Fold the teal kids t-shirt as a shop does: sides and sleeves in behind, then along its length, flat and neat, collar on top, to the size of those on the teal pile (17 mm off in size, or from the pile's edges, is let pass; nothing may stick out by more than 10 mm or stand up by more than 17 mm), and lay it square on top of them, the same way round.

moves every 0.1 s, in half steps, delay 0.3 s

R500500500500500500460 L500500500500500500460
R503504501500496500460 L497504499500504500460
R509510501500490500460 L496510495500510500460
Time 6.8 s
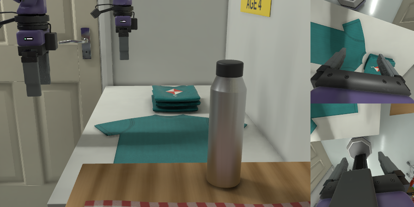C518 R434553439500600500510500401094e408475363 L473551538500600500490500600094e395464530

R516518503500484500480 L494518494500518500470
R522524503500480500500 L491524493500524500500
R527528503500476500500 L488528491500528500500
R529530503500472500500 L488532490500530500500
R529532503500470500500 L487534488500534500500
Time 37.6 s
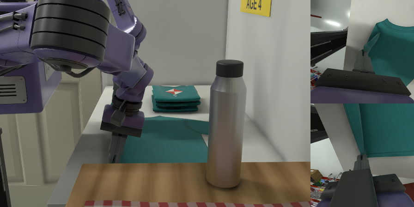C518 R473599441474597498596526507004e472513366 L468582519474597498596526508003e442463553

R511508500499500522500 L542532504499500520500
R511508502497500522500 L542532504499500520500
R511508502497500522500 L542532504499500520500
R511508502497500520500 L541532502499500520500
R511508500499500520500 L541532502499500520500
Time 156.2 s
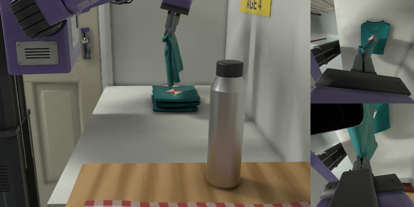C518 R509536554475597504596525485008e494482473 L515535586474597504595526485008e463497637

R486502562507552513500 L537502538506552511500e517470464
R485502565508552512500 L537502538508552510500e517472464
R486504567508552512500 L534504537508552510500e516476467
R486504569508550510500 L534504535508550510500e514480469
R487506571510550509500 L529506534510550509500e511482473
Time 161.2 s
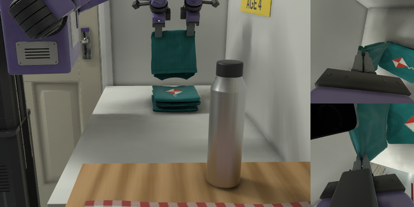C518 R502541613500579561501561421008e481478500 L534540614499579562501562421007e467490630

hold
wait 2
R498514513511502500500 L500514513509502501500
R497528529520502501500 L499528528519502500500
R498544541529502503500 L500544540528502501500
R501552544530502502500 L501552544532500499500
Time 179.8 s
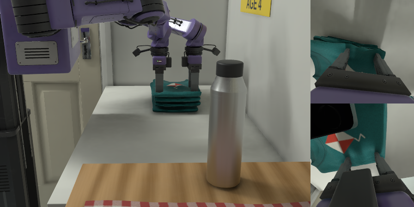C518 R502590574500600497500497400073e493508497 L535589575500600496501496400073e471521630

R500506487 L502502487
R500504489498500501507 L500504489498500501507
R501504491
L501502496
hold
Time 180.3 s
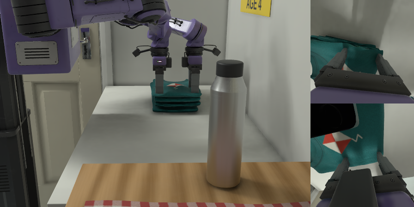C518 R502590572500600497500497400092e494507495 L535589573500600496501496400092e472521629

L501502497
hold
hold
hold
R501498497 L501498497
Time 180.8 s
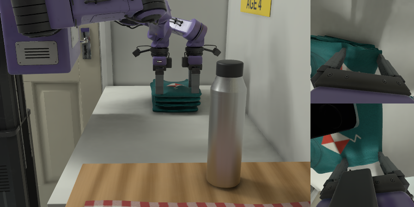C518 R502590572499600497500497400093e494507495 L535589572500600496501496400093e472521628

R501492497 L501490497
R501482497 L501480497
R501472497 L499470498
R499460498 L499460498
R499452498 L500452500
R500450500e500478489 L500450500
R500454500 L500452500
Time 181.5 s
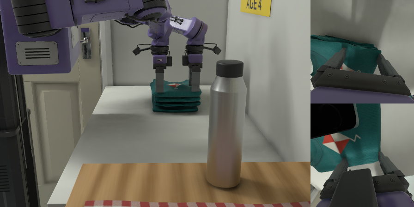C518 R503588572499600497500497400093e494505494 L535588572500600496501496400093e472519628

R500466500 L500466500
R500482500500500500500
hold
hold
hold
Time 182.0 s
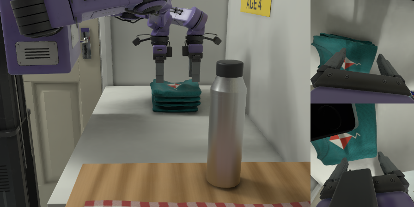C518 R503578571499600496500496400093e494501493 L535578572500600495501495400093e472515629

R494500508504500499495 L505502509502500499495
R488502519506500500487 L511504519502500499487e497508503
R480504533508500499500 L518504534e499508503
R474506541511500500492 L522506543503500501491e497512503
R471508549513500500500 L526506550
R466508553515500499490 L528508554503500501491
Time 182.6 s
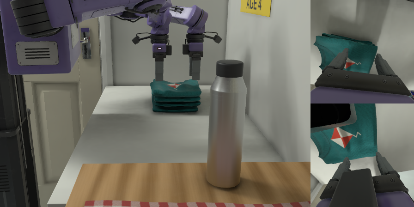C518 R502578572500600498500498400080e494500493 L536577573500600496501496400080e472514629

R465508555515500499500 L530508555504500499500
R463508556517500500491 L531510557504500499491
R465506557517500500500e490516520 L532510559
R465506555517500500492e491520522 L529510558503500501492
R468506554515500499500 L528508554
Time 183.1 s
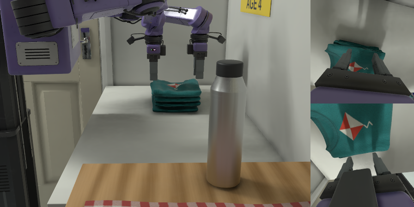C518 R496579582500600506500506400062e492502498 L541579582500600497501497400062e471516630

R469506549515500499495 L526506550504502501495
R473506544513500500500 L524506544
R477508536511500500500 L520508538
R485528522 L513524525
R491550512 L507544514e499524496
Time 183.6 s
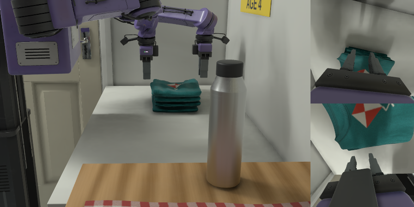C518 R490580593500599516500516401040e489505502 L547581593499600499501499400040e472517630

R497568503502500499500e497540510 L504560505e500530494
R501572502e498550505 L503566501e501534491
R500566500e497550503 L502558499e501528491
R500552500e497544503 L499546498
R499532498e499532503 L499528498
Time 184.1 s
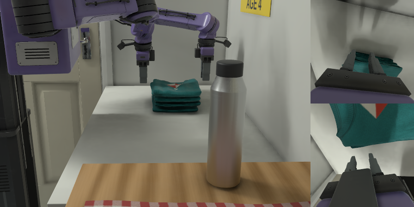C518 R487587597500598521500521402040e487509506 L550586599499600500500500400040e472520628

R497516499e499516503
hold
hold
hold
hold
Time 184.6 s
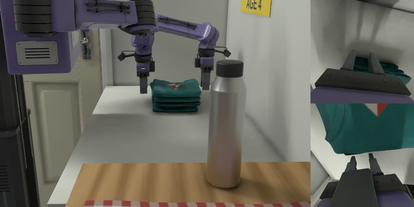C518 R487596597500598521500521402040e487517506 L550595598500600500500500400040e473524627

R502500499 L498500501
R506502500 L494502500499498498500
R513504500 L490504501
R515504501 L487504500
R515502501 L485504501
R515500499500498500500 L487500498
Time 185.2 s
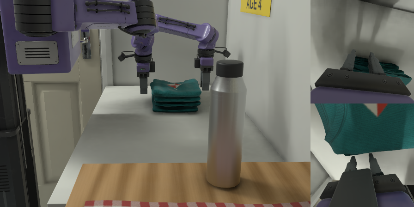C518 R487597597500598521500521402040e487517506 L549595598500600500500500400040e472524627

R513496500 L487498500
R513494500 L489494498
R511492500 L489492500
R511490500 L491492499
R511490500 L492492501
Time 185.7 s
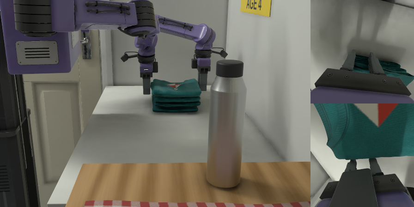C518 R490597597500598521501521402040e487518506 L547595599501600500501500400040e470524630

R511490500 L491492499
R510492499 L491492499
R510492499 L491494499
R500502500 L500502500
R497506499
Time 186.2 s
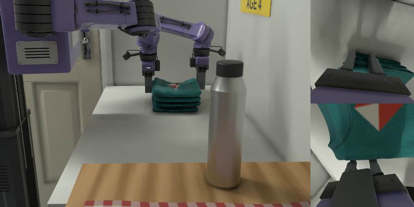C518 R492595598500598521501521402040e487517506 L545594599501600500501500400040e469523631

hold
hold
hold
hold
R496500499500502500500 L504500499
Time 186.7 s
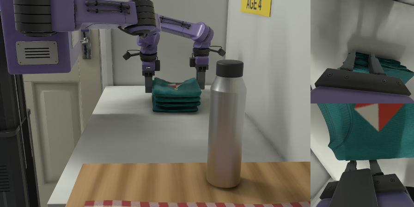C518 R492595598500598521501521402040e487517506 L545594599501600500501500400040e469522632

R489498500 L510500499501500502500
R480494499 L516494498
R476486498 L521486499
R476470498 L522470501
R478452499 L517456500
R485434501e506466492 L513440500
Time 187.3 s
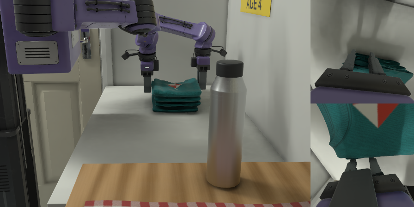C518 R490595597500598521500521402040e487516506 L547594598500600500501500400040e470522630

R489426500 L506432500
R496424499 L504430499
R497432499 L502436499
R500452500 L500456500
hold
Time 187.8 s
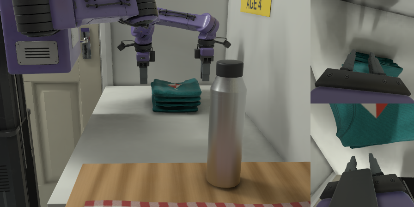C518 R487585597500598521500521402040e488510505 L550584598500600500501500400040e472519629

R500490500
hold
hold
hold
R501514502503500501492 L499514503500500500492e498514501
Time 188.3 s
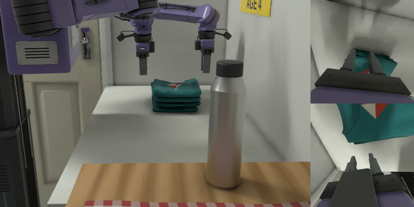C518 R487577597500598521500521402040e488505504 L550577598500600500501500400040e472515629

R505530507506500500483 L498530505499500498483
R506550511e501536502 L497550510
R509562514504500501493 L498562511499500498493
R507566513 L498568511
R508564510e491552512 L495568510
R506552506e493546509 L496558506
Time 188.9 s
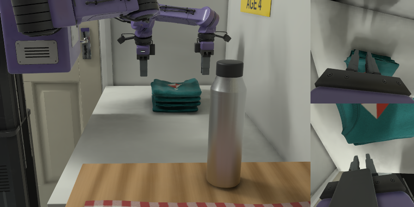C518 R487580598500597523500523403023e489507504 L549581599500600500501500400023e471517630

R508538504e495538504 L495544504
R506522500e498524501 L496524501
hold
hold
L500500500
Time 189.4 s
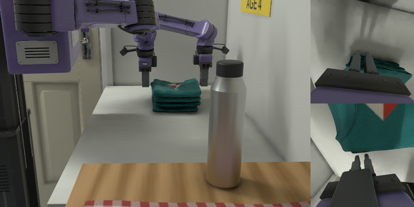C518 R489592600499597524500524403016e487516506 L549593601500600500501500400016e471522629

R498500501
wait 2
Re501520496
Re501532496
R504500501e500538494 L497500499
R509500501499500498500e497528499 L493502498499500503500
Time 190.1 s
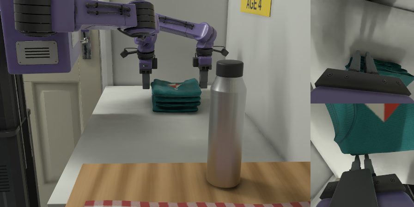C518 R489593600500597524500524403016e487518506 L548594601501600500501500400016e471523630

R511498500e497522499 L489500500
R511494500 L487496500
R508492499 L487492500
R508490499 L487490500
R508490499 L489490500
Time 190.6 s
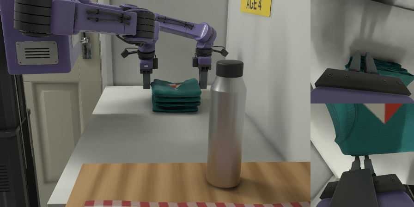C518 R490593600500597523500523403016e487524505 L548595601500600500501500400016e471523630

R511492500 L489490500
R511494500 L491492499
R511496500 L491494499
R508496499 L490496501
R508498499 L489496500
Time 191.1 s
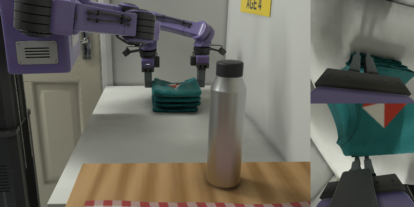C518 R491592600500597523500523403016e487524505 L546593601500600499501499400016e469522632

R508498499 L489496500
R508498499 L491496499
R508496499
hold
hold
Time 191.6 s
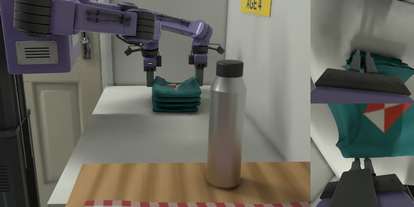C518 R493591600500597523500523403016e487523505 L544592601500600499501499400016e468521634

R500500500
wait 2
R496500499 L502500499502500499500
R491500499498500501500 L508500499
R485500499 L513500500
R480500499 L519498500
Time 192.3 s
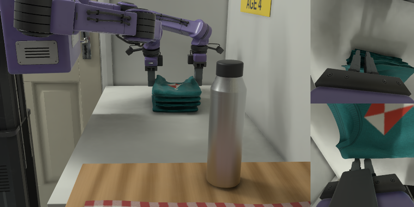C518 R494591600500597523500523403016e487523505 L543592601499600499501499400016e467521634

R477498500 L523496498
R472492499 L525490499
R471480496e507492489 L526478495e511500483
R473464489 L522462490
R478450480 L515448482
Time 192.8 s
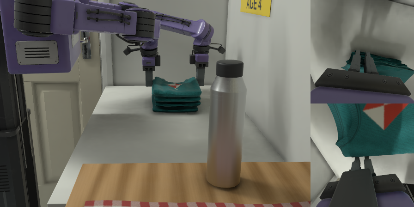C518 R492591600500597523500523403016e487523505 L545592601500600500501500400016e469521632

R484442474 L510438473
R491442469 L504438469
R494446470e520470472 L502444470
R496462478 L501462478
L500478487
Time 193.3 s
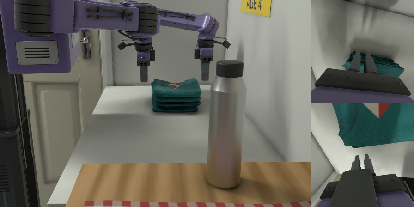C518 R487585599500597523500523403016e489519502 L549586599500600500501500400016e472519629

R499492496
hold
hold
hold
R506506504504498501493 L499510504
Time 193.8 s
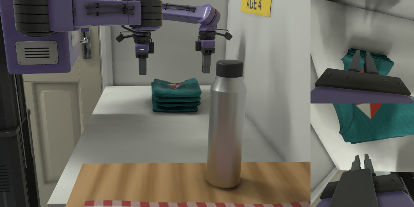C518 R486577594500597523500523403016e492514498 L550577595500600500501500400016e473515628

R513512512506498500484 L500522511499502498500
R521522522506500500500 L499540520
R526528531504500501500 L496552525
R527534535 L492560526500500500500e489530510
R525538534 L492560526e490532508
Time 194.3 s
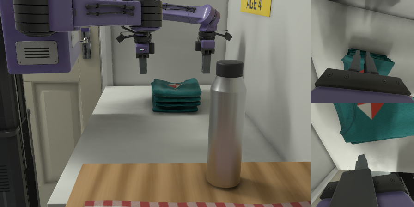C518 R487578595500597524501524403000e492515498 L549578595500600500501500400016e473515628

R520536527 L492552518
R515534518 L491540512
R510528509 L489526504
R504524505 L485516501
R503518501 L485506501
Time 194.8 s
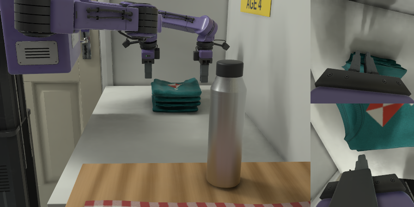C518 R492584601499597526501526403000e489520503 L549589600500600500500500400016e471520630

R503514501e496516501 L485502501
R502512499e499512496 L489500500
R502510499 L491500499
hold
hold
